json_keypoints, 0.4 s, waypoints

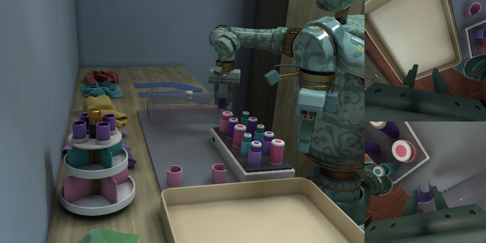R 406 -189 913, 0 0 -100, 91 -42 0, 35. L 464 413 1022, 1 1 -100, -63 -77 -1, 37. Base. Camera 908 1020 1331, -26 -90 -36, -96 26 4
{"right": {"points": [406.6, -189.4, 1033.3, 381.5, -177.8, 913.3, 431.5, -200.8, 913.2]}, "left": {"points": [463.1, 412.1, 1141.6, 445.7, 390.8, 1021.4, 481.9, 434.9, 1021.9]}, "base": [0.0, 0.0, 0.000]}

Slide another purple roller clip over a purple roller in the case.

{"right": {"points": [411.6, -154.9, 1059.3, 389.5, -157.0, 939.4, 433.2, -152.8, 939.2]}, "left": {"points": [463.4, 412.4, 1141.5, 446.0, 391.0, 1021.3, 482.2, 435.1, 1021.7]}, "base": [0.1, 0.2, 0.000]}
